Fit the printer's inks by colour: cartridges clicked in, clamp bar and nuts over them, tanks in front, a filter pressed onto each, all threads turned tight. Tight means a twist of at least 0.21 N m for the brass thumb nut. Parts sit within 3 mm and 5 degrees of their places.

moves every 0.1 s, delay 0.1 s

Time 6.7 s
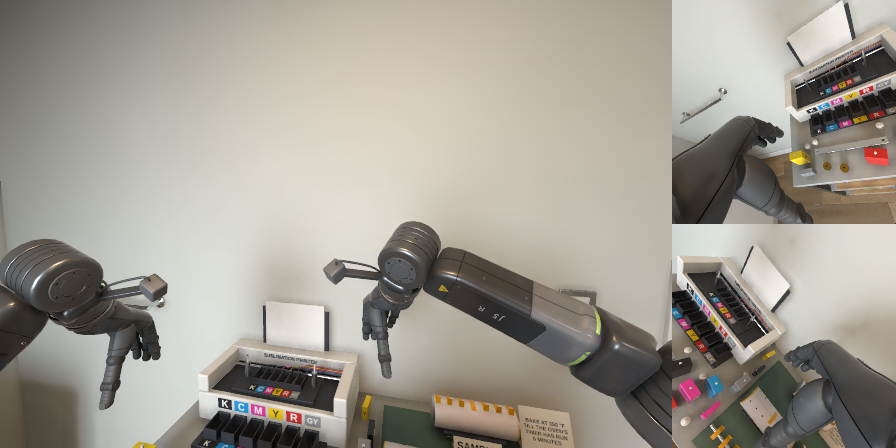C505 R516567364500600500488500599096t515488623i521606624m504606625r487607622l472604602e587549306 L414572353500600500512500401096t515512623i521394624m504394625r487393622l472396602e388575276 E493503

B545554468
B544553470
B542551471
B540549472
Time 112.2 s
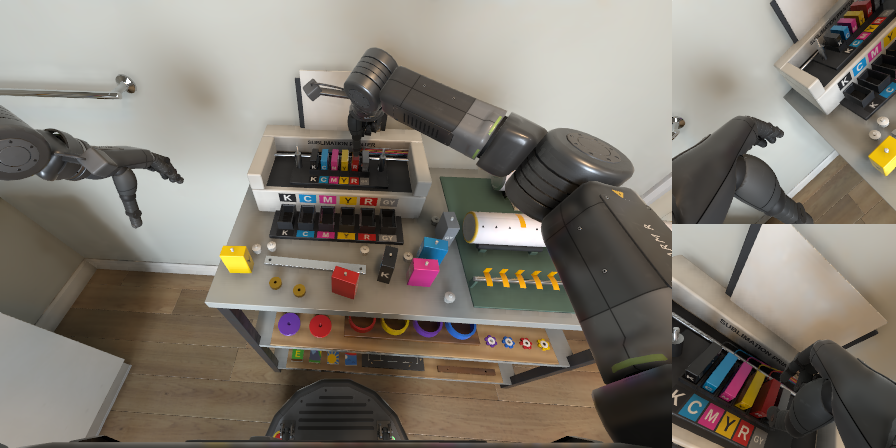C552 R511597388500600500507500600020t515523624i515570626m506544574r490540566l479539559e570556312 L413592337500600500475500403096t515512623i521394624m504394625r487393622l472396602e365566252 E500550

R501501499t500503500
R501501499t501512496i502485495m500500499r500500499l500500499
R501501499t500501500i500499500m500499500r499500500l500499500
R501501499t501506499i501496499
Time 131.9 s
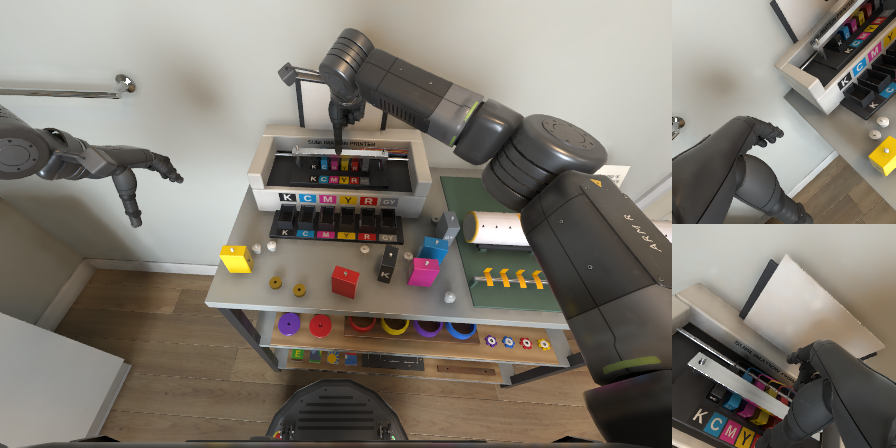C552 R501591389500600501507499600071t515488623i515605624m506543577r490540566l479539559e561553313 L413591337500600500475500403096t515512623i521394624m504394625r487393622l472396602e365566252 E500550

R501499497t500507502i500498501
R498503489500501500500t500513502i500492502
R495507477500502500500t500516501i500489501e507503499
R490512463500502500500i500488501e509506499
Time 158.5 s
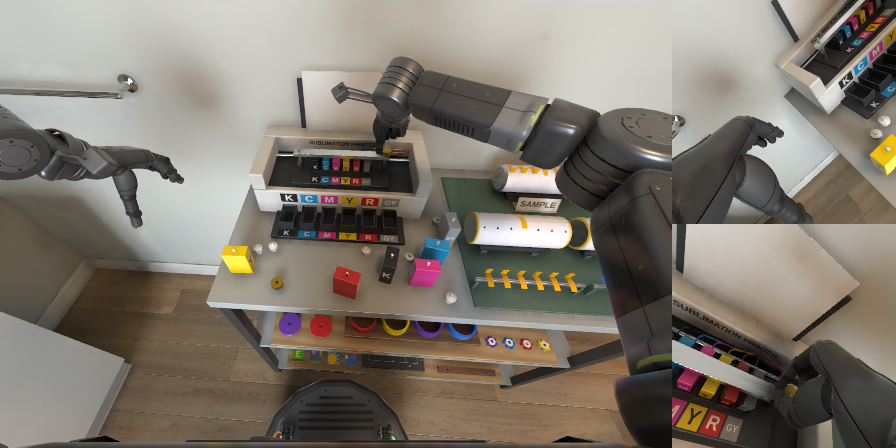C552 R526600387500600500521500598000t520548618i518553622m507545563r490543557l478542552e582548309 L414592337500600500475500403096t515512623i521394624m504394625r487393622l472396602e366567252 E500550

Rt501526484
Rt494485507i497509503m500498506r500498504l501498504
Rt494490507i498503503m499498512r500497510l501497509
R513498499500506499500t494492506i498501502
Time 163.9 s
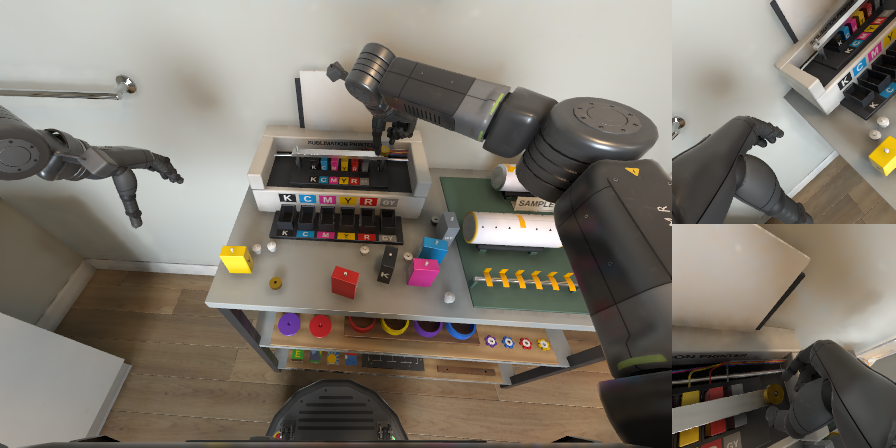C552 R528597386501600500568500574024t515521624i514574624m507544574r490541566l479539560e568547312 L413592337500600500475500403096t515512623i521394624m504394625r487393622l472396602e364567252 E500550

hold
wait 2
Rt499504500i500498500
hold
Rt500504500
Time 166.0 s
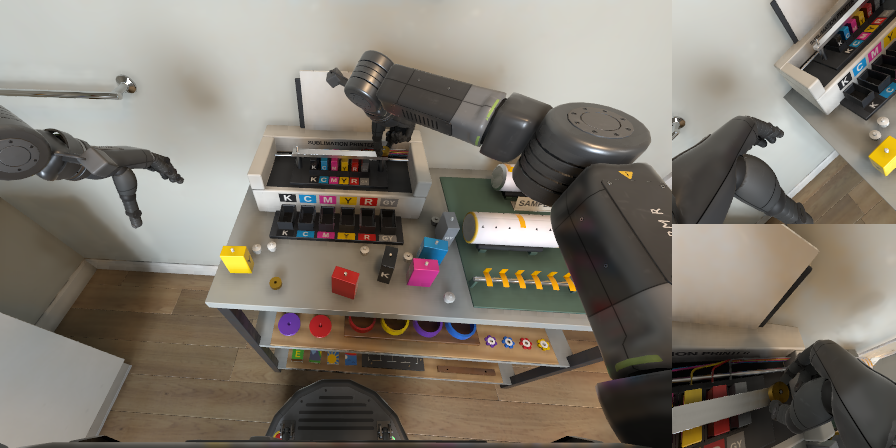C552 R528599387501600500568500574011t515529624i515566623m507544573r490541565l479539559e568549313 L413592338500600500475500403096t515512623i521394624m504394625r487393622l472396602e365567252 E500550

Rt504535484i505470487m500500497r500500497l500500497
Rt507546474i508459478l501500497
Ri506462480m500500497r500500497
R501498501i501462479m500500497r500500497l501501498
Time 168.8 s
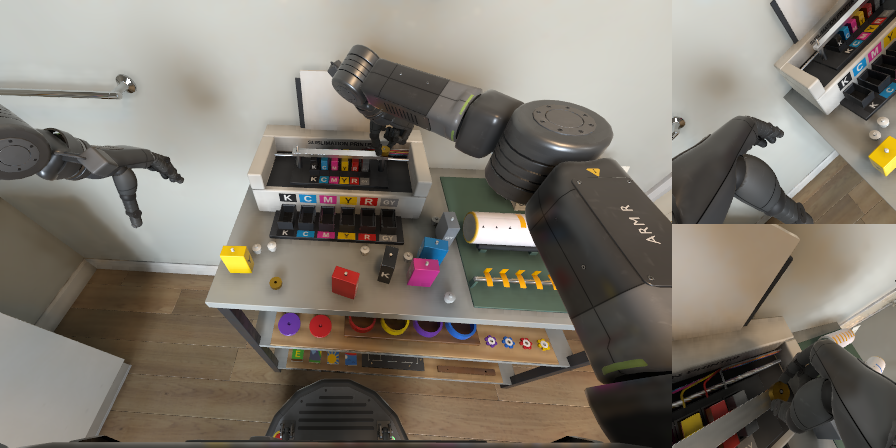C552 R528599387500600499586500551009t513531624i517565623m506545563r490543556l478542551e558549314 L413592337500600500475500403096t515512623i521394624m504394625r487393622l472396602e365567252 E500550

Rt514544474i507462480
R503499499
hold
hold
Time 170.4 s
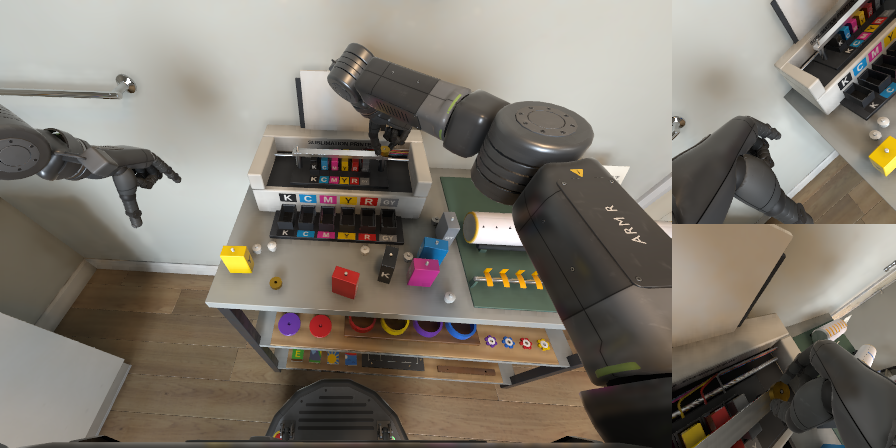C552 R528599387501600499590500544009t514531624i515565624m506545563r490543556l478542551e555549314 L414592337500600500475500403071t515511623i515396624m506456575r490460568l479462563e365567252 E500550

Rt500499500i500502500 L538521483500489500500t500487500i500512500l500500499
R501492499501500500500t501500499i500503500 L544524481500487500500t500488500i500513500
R501485499501497500500t501500499i500503500 L547526480500486501500t500487500i500513500
R506482495500492501500t501499499i500503500 L548526480500486501500t500486500i500513500
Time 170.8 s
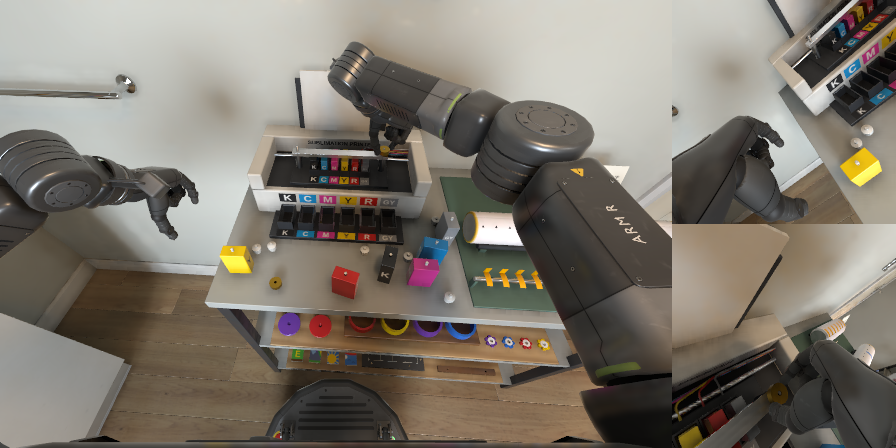C552 R528598387501600499590500543014t514527624i515567624m506545563r490543556l478542551e555548314 L426600332500600500488500401047t515496624i515412625m506456574r490460566l479461560e367573256 E500550

R516485486500486501500t501496500m500499503r500499502l500499501 L548526479500486500500t500488500i500511500
R526491477500482500500t500494501i500502501m500499506r500500504l501498505e559491492 L548526479500487500500t501488499i501513499m500500499r500499499l500500499
R531495472500479500500i500501501r500499504l500499503 L549527479500487500500t500502500i500501500m500501500r500499500
R532498470499479500500m500500506r500497504l501498506 L547526480500487500500t500499500i499500500m500500501
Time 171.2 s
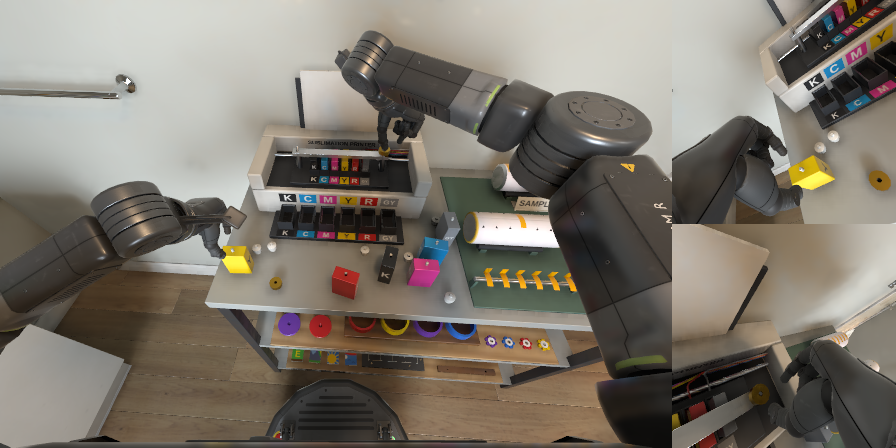C552 R533593382501600500582499557018t515524624i515570624m506544565r490542558l478541552e569545312 L445611324500600500507500400024t515481624i516427625m506456574r490460566l479461560e379588267 E500550

R532500469499479501500t501500500i500500501m500500506r500497504 L544525480500487500500t500488497i501513497m500500499r500500499
R531499469499479500500m500500502r500498504 L536523484500489501500t502468491i504532490m500500497r500500497l501500497
R531498470500479500500m500500502r500500502l500500502 L524520490500492501500t500498500i500501500m500499500r500500501l501500500
R531498470500479500500m500500502r500500502 L511515495500495500500t499511503i498486503m500500501
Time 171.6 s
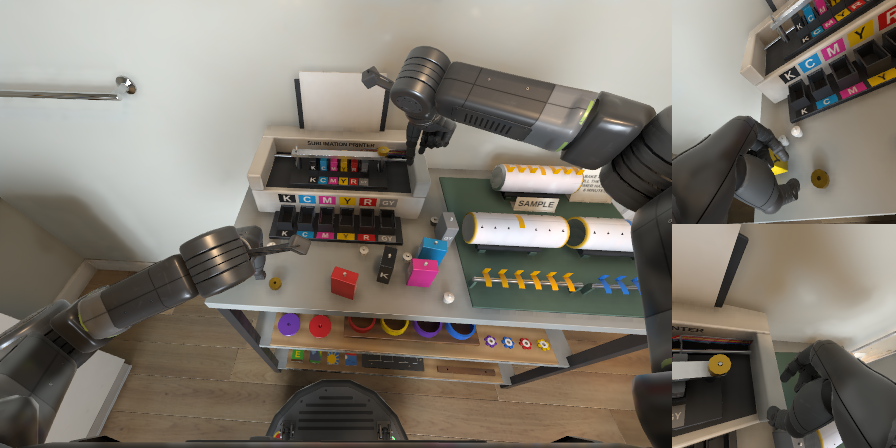C551 R545593371500600500563500578021t515522624i515571625m506543572r490540563l479539558e592545304 L461621317500600501524501403005t516469622i517441622m506457573r490460564l478461559e396603275 E500550

R531498471500480501500 L503507497m500500502r500500502l500500502
R530498471499480500500r500500502e545500460
R529498473499479500500e540501459
R529499473499479500500r500501501e537501457 Le499497503
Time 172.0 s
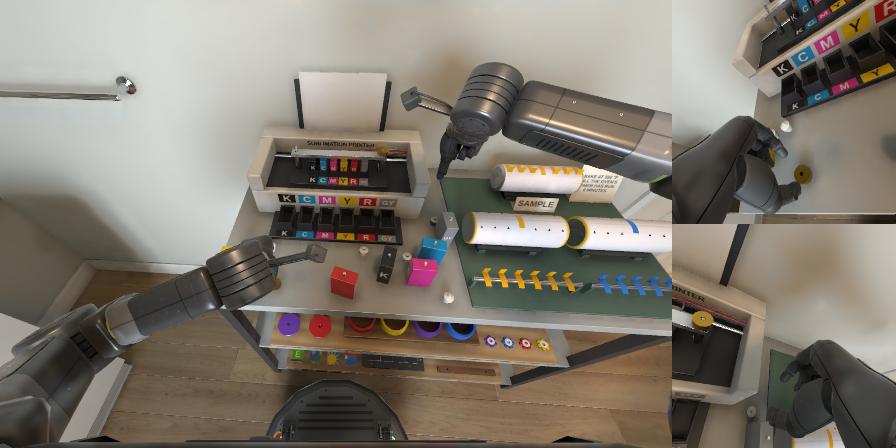C551 R557592360500600500539500592020t515522624i515571626m506543574r490540565l478539559e611546290 L464625316500600501528501404022t515479625i515428625m506456574r490460566l479461559e399606275 E500550

R528498474500479500500
R528498473500479500500
R528499473500479500500
R528498473500480500500
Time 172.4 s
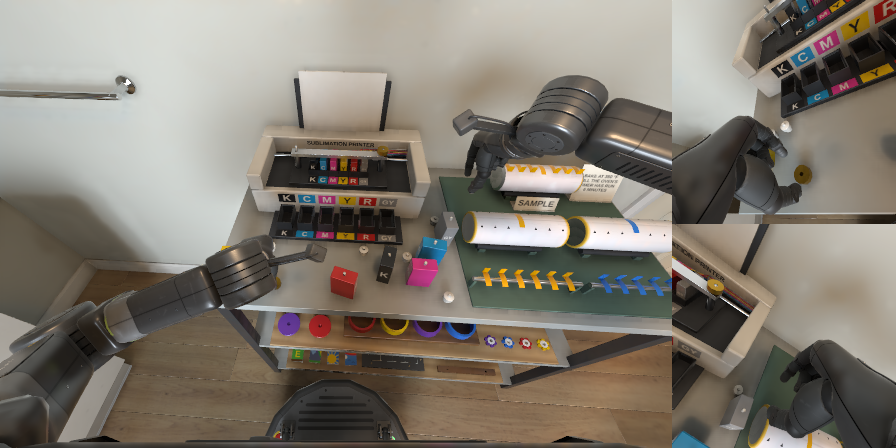C551 R568592350500600500511500599020t515522624i515571626m506543574r490540566l478539559e624547272 L464625316500600500528500404023t515480625i515427625m506457574r490460566l479461559e399605276 E500550

R528498474500480500500 L499499500
R524499477499482500500
R519499482499486500500
R512499489500491500500
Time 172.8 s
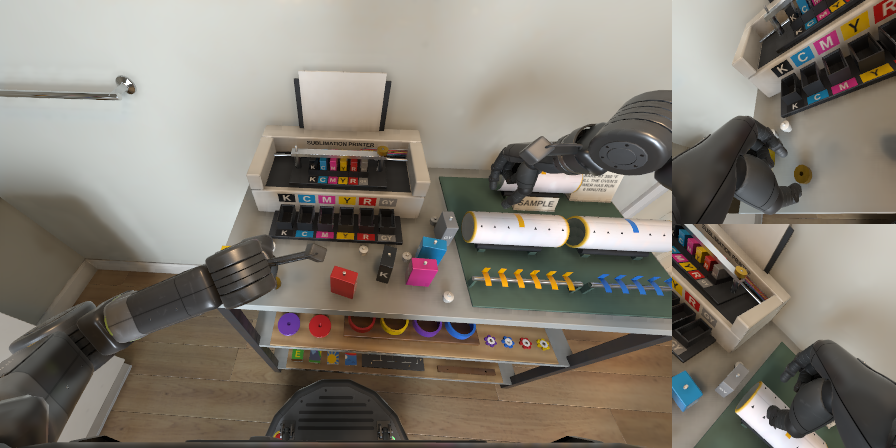C551 R579592340500600500484500599020t515522624i515571626m506543574r490540566l478539559e632548255 L464625316500600500528500404023t515480625i515427625m506457574r490460566l479461559e399605276 E500550

R505499495500495500500
hold
hold
hold
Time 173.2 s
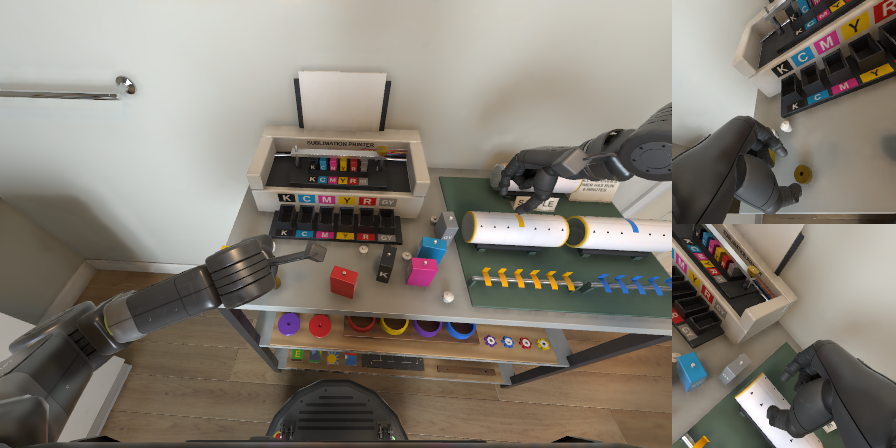C551 R582592337500600500475500597020t515522624i515571626m506543574r490540566l478539559e633549249 L464625316500600501528501404023t515480625i515427625m506457574r490460566l479461559e399605276 E500550

hold
hold
R498500500 L498500501
R497500500
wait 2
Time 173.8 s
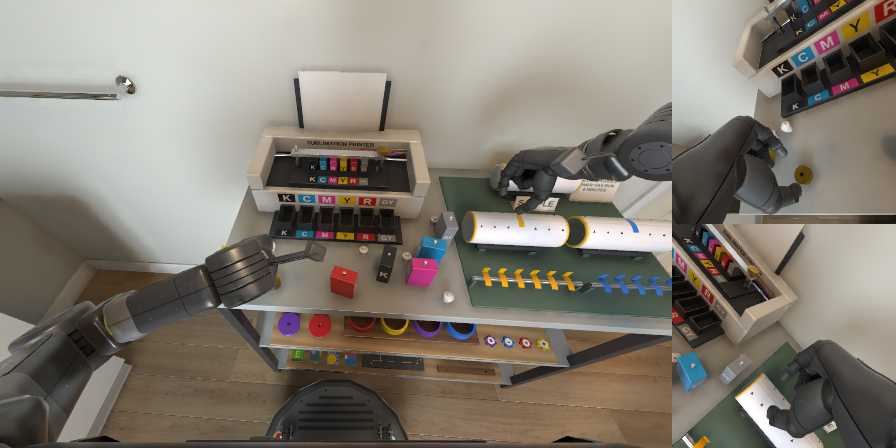C551 R582592337500600500476500597020t515522624i515571626m506543574r490540566l478539559e633549250 L464625316500600501528501404023t515480625i515427625m506457574r490460566l479461559e398605276 E500550

hold
L498507500
L498515500499500500500
L498521500
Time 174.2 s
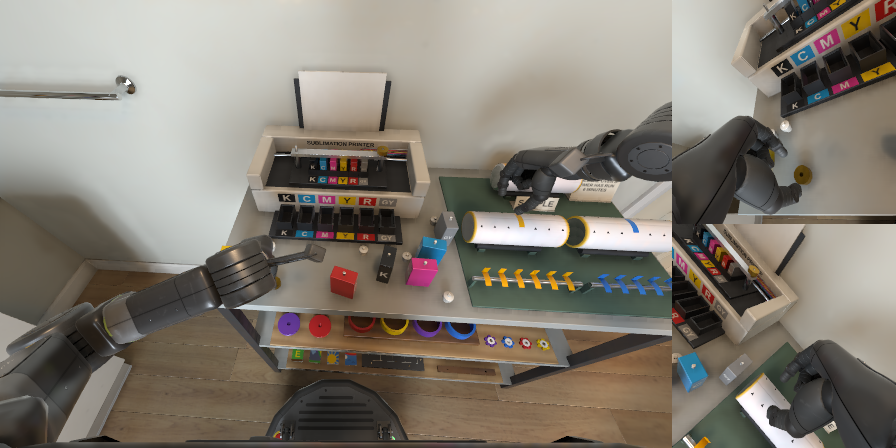C551 R582592337500600500476500597020t515522624i515571626m506543574r490540566l478539559e633549250 L463626316500600501528501404023t515480625i515427625m506457574r490460566l479461559e398605275 E500550

L499522499
L499519500
L499515499
L499508500
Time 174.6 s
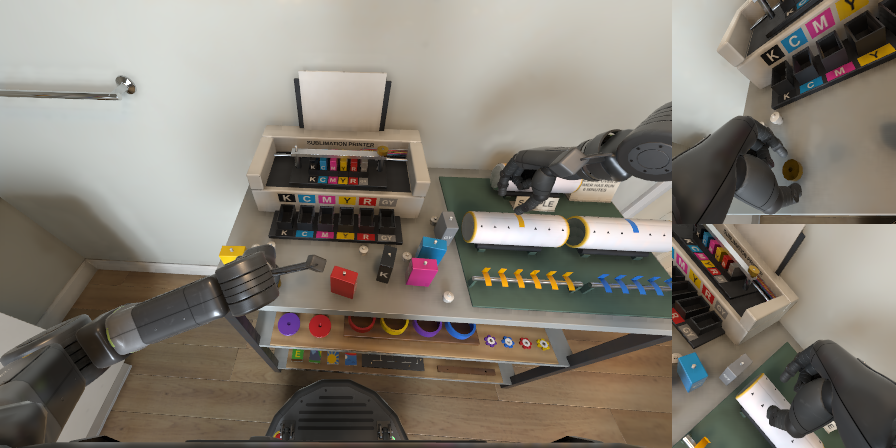C551 R582592337500600500476500597020t515522624i515571626m506543574r490540566l478539559e633549250 L463634316500600500528500404023t515480625i515427625m506457574r490460566l479461559e397607271 E500550

hold
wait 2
Lt500493500i500504500
hold
Li500504500
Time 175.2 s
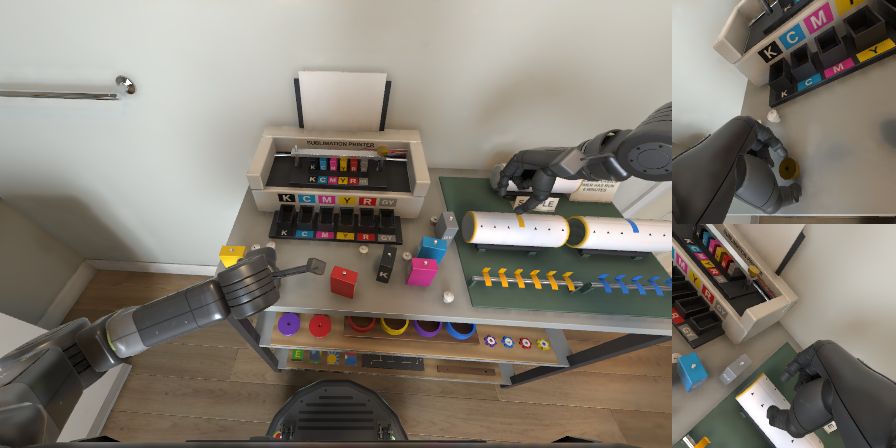C551 R582592337500600500476500597020t515522624i515571626m506543574r490540566l478539559e633549250 L463636316500600500528500404022t515479625i515428625m506457574r490460566l479461559e397608270 E500550

Lt500494500i500505500
Lt500495500
Lt500495500i500505500
Lt500497499i500503499
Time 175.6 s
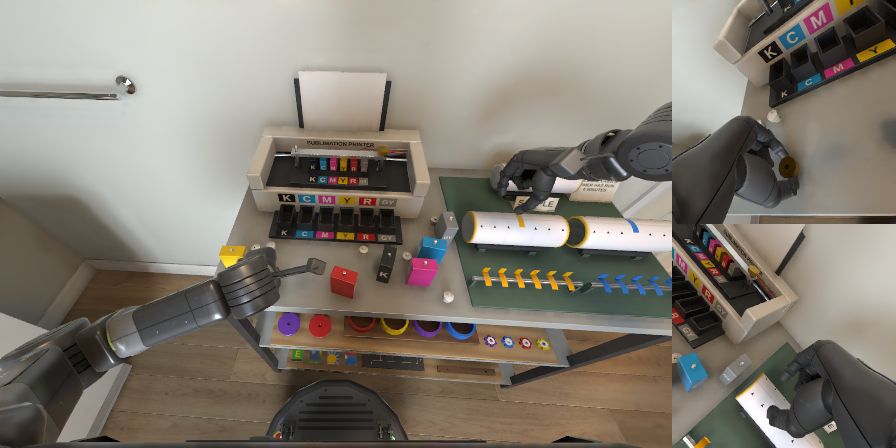C551 R582592337500600500476500597020t515522624i515571626m506543574r490540566l478539559e633549250 L463636316500600500528500404012t515472625i515432626m506457574r490460566l479461559e397608270 E500550

Lt501492497i501509497m500500498r500500498l500500498
Lt502486495i502514496m500500497r500500497l501500497
hold
L499493500t502486496m500500497r500500497l501499497
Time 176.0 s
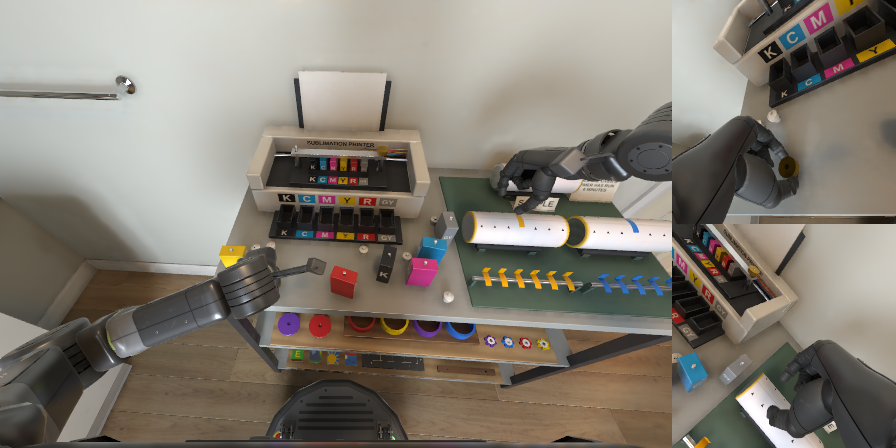C551 R582592337500600500476500597020t515522624i515571626m506543574r490540566l478539559e633549250 L463636316500600500528500404011t515471624i515434625m506456573r490460564l478461558e397608270 E500550

L499482501m500500497r500500497
L501472512500498500500m500500497l500500498
L503470530500496500500m500500497r500500497l500500498e515490528
L505470545500495500500e520487534
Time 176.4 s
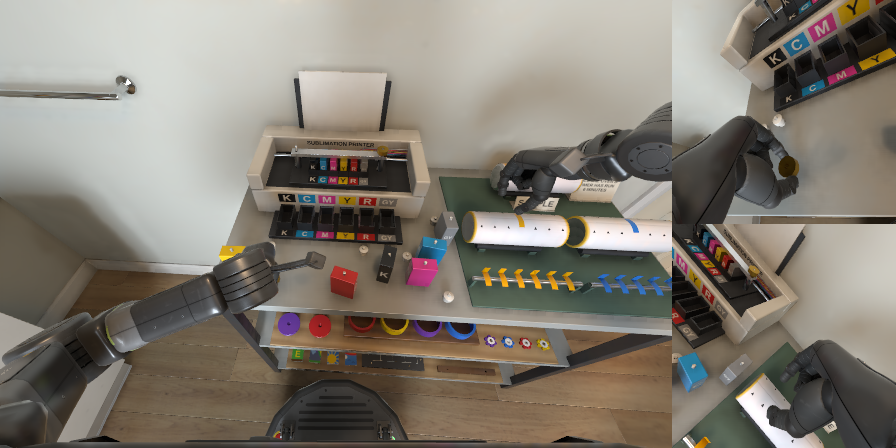C551 R582592337500600500476500597020t515522624i515571626m506543574r490540566l478539559e633549250 L463630318500600500529500404010t515470624i515434625m506456569r490460561l479460555e398607273 E500550

L506471552500495500500m500500497r500499497l500499498e522485535
L506472553500495500500e523484534
L506471554500495500500m500500497r500499498l500499498e524481533
L505471553501495499500e524479531
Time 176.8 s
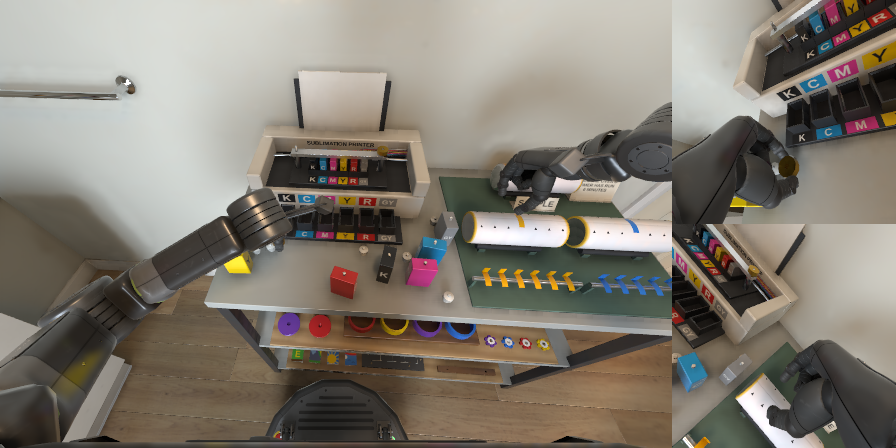C551 R582592337500600500476500597020t515522624i515571626m506543574r490540566l478539559e633549250 L466619336500600499535499406010t515470624i515434625m506456566r490459558l478459553e407601286 E500550

L506471553501495499500e524477529
L505472552501495500500m500499498r500499499l500499499e525474528
L506471553501495500500
L506471553501494500500
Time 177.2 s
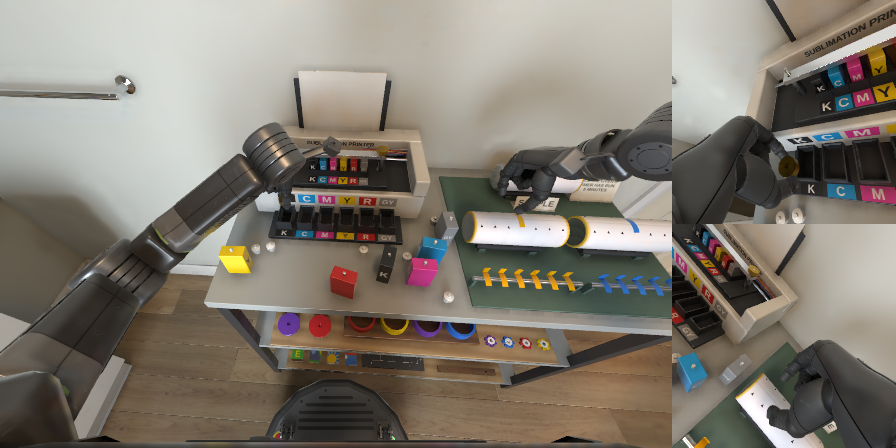C551 R582592337500600500476500597020t515522624i515571626m506543574r490540566l478539559e633549250 L468609357500600499541499409010t515470624i515434625m507456564r490459557l478459551e416592298 E500550

L506471553501494500500
L506472551501495500500e528460523
L505472550501495500500e526454521
L503479542502495500500
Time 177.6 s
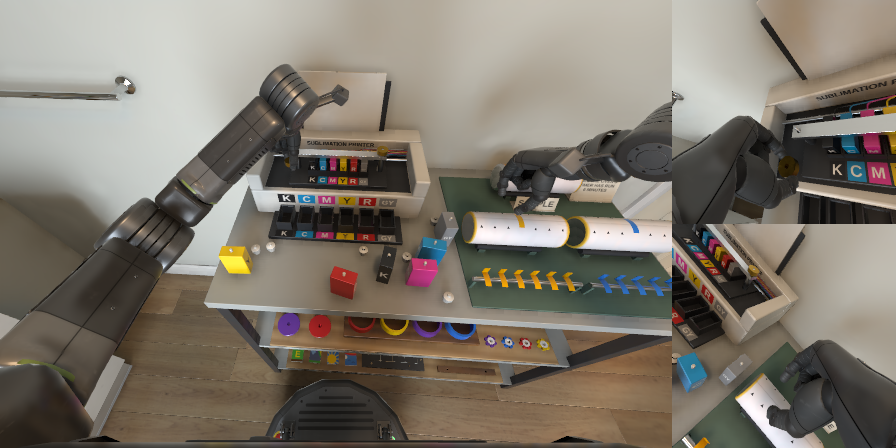C552 R582592337500600500476500597020t515522624i515571626m506543574r490540566l478539559e633549249 L471598378500600498548499412011t515470624i515434625m506455562r490458556l478458551e428579308 E500550

L501493527502496500500
L500503513
L499503504501499500500
hold
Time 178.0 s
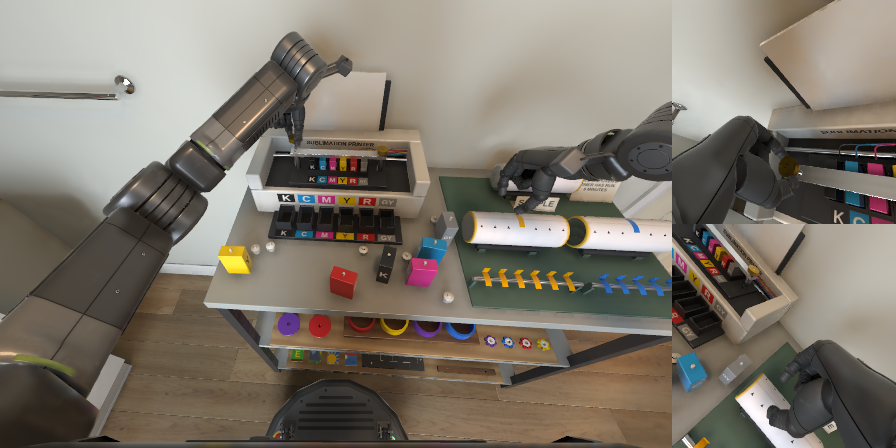C552 R581592337500600500476500597020t515522624i515571626m506543574r490540566l478539559e633549249 L472594390500600499552499415011t515470624i515434625m506455562r490458556l478458551e435569312 E500550

hold
hold
L499500499
L499501498501500500500
L498503497
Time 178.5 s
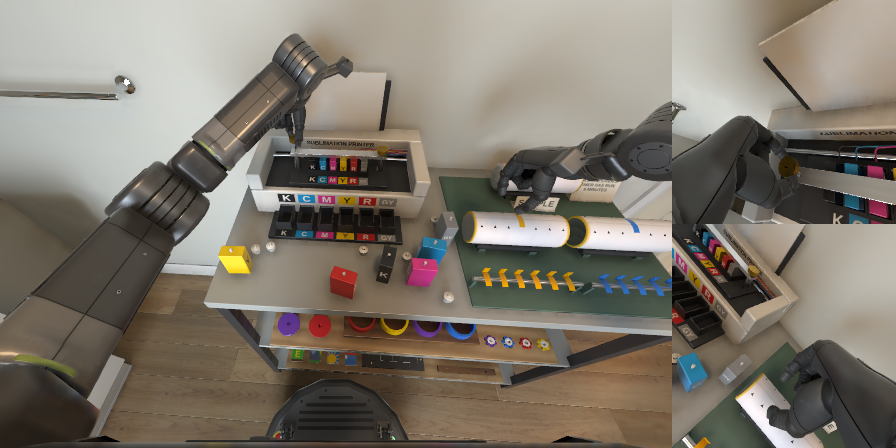C552 R582592337500600500476500597020t515522624i515571626m506543574r490540566l478539559e633549249 L473594391500600500553500415011t515470624i515434625m506455562r490458556l478458551e436569312 E500550

L498504496501500501500
L499504497
L500504498
L500504499
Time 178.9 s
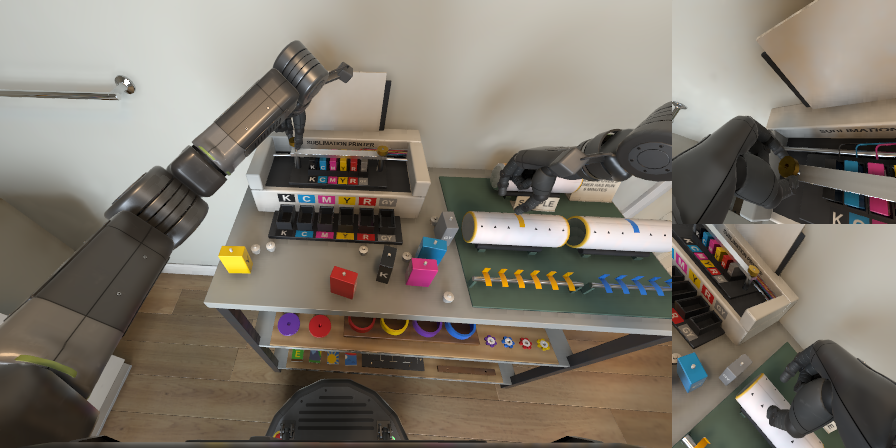C552 R582592337500600500476500597020t515522624i515571626m506543574r490540566l478539559e633549249 L472596390499600501553501415011t515470624i515434625m506455562r490458556l478458551e435571311 E500550

L499504499
L499504499
L498504499
L499504499
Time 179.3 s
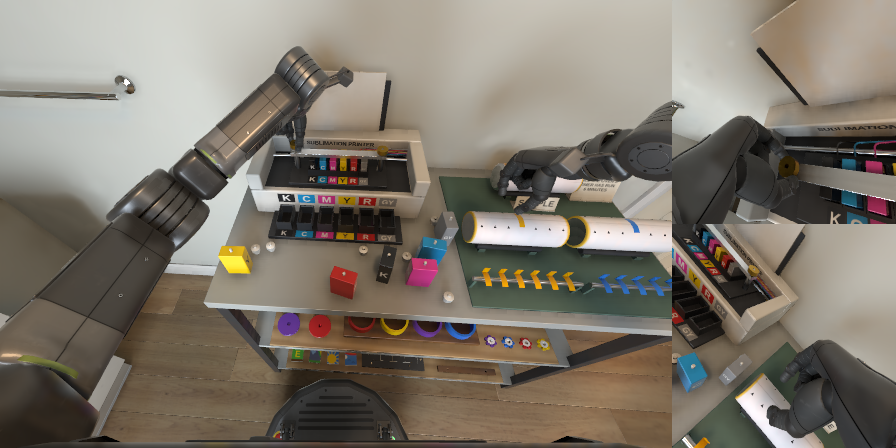C552 R582592337500600500476500597020t515522624i515571626m506543574r490540566l478539559e633549249 L473598390499600501553501415011t515470624i515434625m506455562r490458556l478458551e435572311 E500550

L499503499
L499505499
L499499499
hold
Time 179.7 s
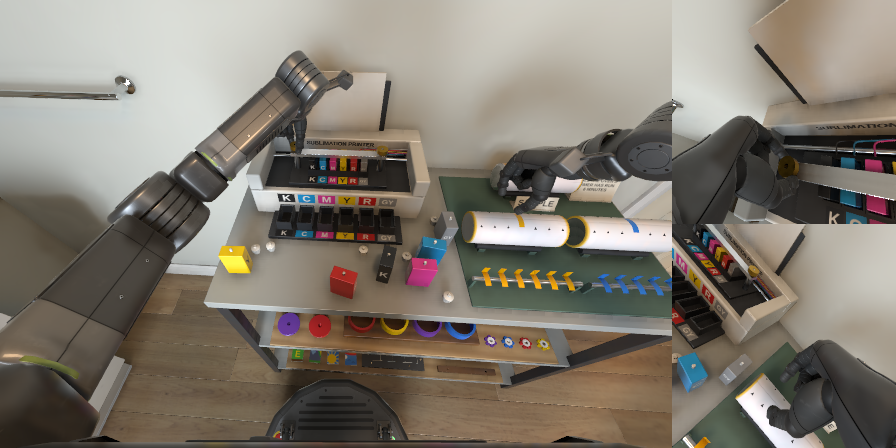C551 R581592337500600500476500597020t515522624i515571626m506543574r490540566l478539559e633549250 L473599390499600501553502415010t515470624i515434625m506455562r490458556l478458551e435573311 E500550

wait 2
L498499499
hold
L499499499t501493498i501508498
L501499497t500499500i500501500
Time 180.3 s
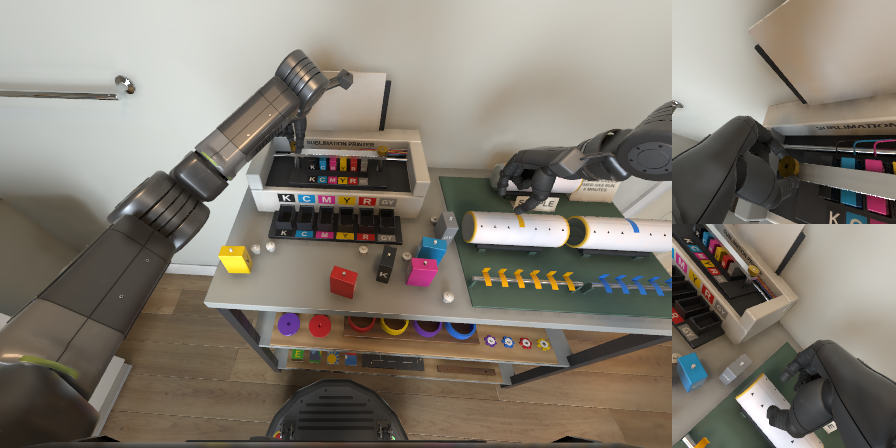C552 R581592337500600500476500597020t515522624i515571626m506543574r490540566l478539559e633549250 L473598390499600501553501415011t515470624i515434625m506455562r490458556l478458551e435572311 E500550

L502499495500500499500t500501500i500499500
L504499494t500502500i500499500
L506499494499500499500t500503500i500500499
L511499495t500504500i500500499
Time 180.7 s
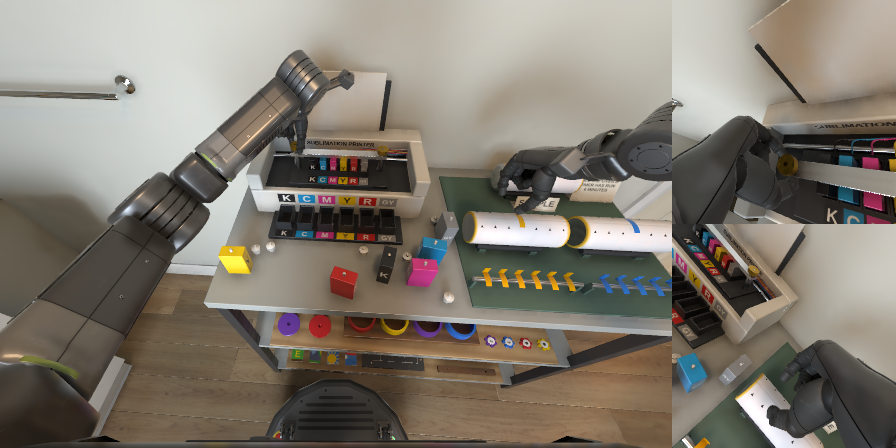C552 R582592337500600500476500597020t515522624i515571626m506543574r490540566l478539559e633549249 L474598389500600501553501415015t515471624i515428626m506455562r490458556l478458551e435573310 E500550

L515499494t500508500i501497499m500501504r500501502l500501501
L518499492t500508500m500502507r500502506l501502505
L515499488m500501509l500502504
L510499482i501507500l501502504
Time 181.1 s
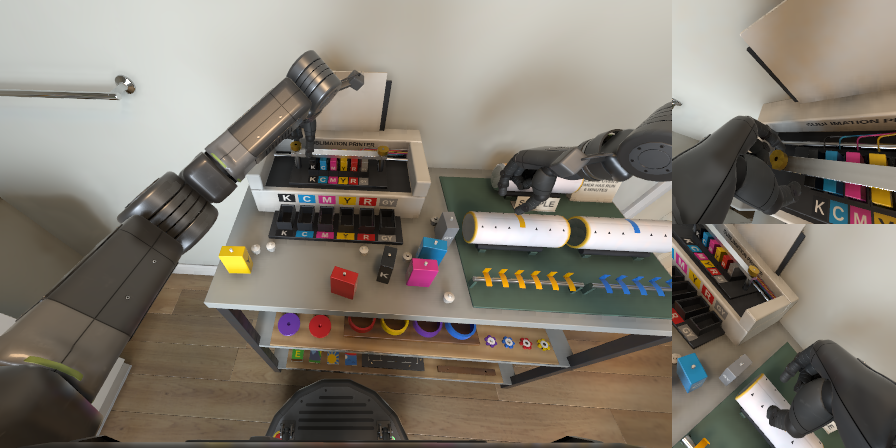C552 R582592337500600500476500597020t515522624i515571626m506543574r490540566l478539559e633549249 L479598387500600501553501415027t515479624i515417625m506457567r490460560l478460553e438573311 E500550

L501499479i500510500m500499505r500500502l500501504
L488499480i499510500r500500502l501501504e482506497
L479500487r500500502l500500503e477500498
L476500499i498502500r500500502e479494499
